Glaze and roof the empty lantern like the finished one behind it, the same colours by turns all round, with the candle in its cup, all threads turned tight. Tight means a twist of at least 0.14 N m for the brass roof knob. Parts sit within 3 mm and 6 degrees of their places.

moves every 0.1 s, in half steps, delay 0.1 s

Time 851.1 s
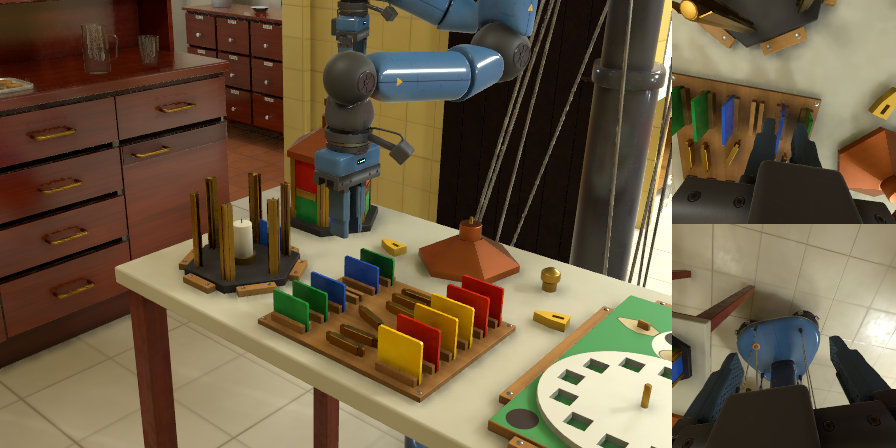C522 R510584671500600500532500595094e586549669 L506613511500600501567500575020e567551562

L525544477
L510538492
L502522498
hold
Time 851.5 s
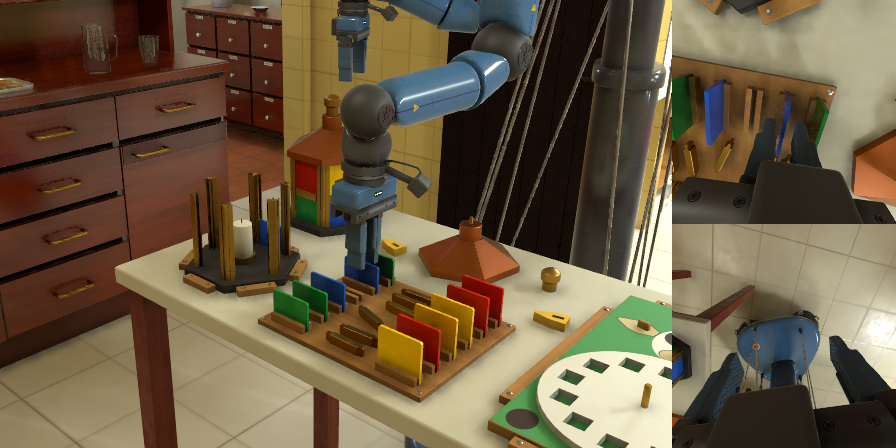C522 R510584671500600500532500595094e586549669 L511623507500600500567500575020e568551561

hold
hold
L500500500500500500480
hold
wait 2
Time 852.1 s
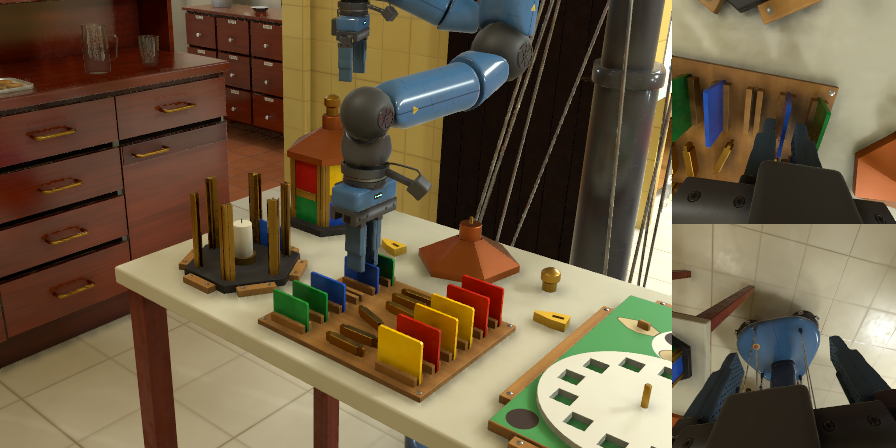C522 R510584671500600500532500595094e586549669 L511623507500600500567500575020e568551561

hold
hold
hold
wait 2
L500498500
